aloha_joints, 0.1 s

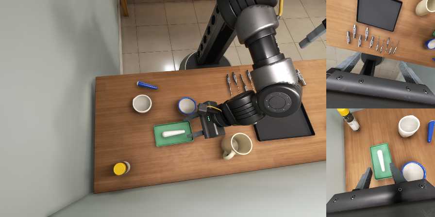R joints 99 20 -129 49 -83 -1 26, 657 -473 109, 2 -55 -83, -100 -4 0, 50. L joints 138 -16 -122 79 -51 53 -169, 483 -80 311, 0 0 -100, 0 -100 0, 110. Torso joints 740. Camera 747 -609 647, -30 9 -95, 12 99 5
[2.407, -0.273, -2.127, 1.383, -0.883, 0.929, -2.954, 1.00, 1.727, 0.356, -2.247, 0.860, -1.446, -0.014, 0.450, 0.46, 0.740]

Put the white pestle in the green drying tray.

[2.405, -0.277, -2.130, 1.377, -0.883, 0.930, -2.955, 1.00, 1.774, 0.340, -2.287, 0.883, -1.459, 0.037, 0.461, 0.46, 0.741]
